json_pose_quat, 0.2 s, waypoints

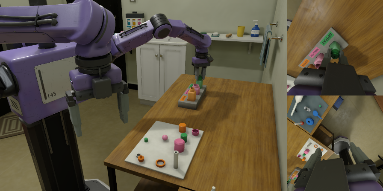R 556 -150 329, 0 0 -100, -36 -93 0, 94. L 302 759 100, 0 0 -100, 64 77 0, 27. Base. Camera 921 -404 595, -62 66 -43, 74 67 -3
{"right": {"position": [0.556, -0.150, 0.329], "rotation": [0.001, 0.984, -0.181, -0.002], "gripper": 0.094}, "left": {"position": [0.302, 0.759, 0.100], "rotation": [0.000, -0.341, -0.940, 0.001], "gripper": 0.027}, "base": [0.000, 0.000, 0.000]}

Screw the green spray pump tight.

{"left": {"rotation": [0.000, -0.611, -0.791, 0.001], "gripper": 0.022}}
